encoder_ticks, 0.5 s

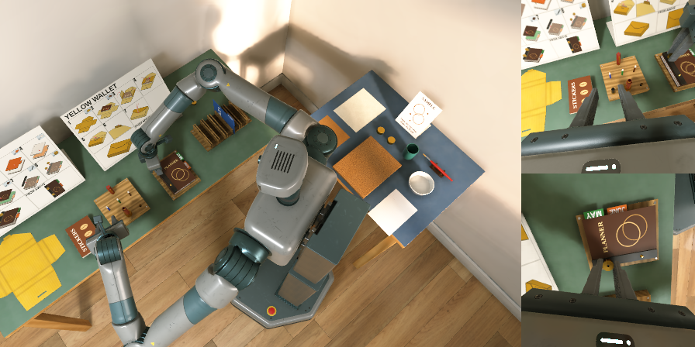R joints 97 5 -118 84 -79 64 -159, 613 39 62, 0 0 -100, -81 59 0, 23. L joints 24 54 -9 130 -119 86 17, 579 337 186, 58 -27 -77, -42 -91 0, 44. Torso joints 689. Base. Camera -71 398 1628, 19 -34 -92, -84 -54 3
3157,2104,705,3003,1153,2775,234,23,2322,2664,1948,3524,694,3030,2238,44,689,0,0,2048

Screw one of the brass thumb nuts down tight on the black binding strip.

3152,2104,703,2999,1150,2772,232,14,2322,2664,1948,3524,694,3030,2238,44,689,0,0,2048
